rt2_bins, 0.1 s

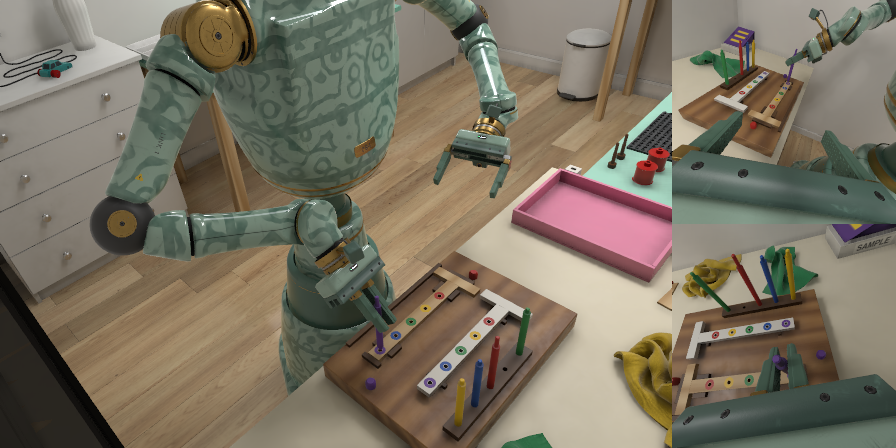R 391 -228 899, 71 5 -70, 7 -100 0, 11. L 302 129 945, 22 -89 -39, -97 -24 0, 110. Base. Camera 799 -661 1588, -59 51 -62, 70 71 -9

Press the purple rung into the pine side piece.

0 128 128 127 128 128 128 255 128 128 128 128 128 128 0 128 128 128
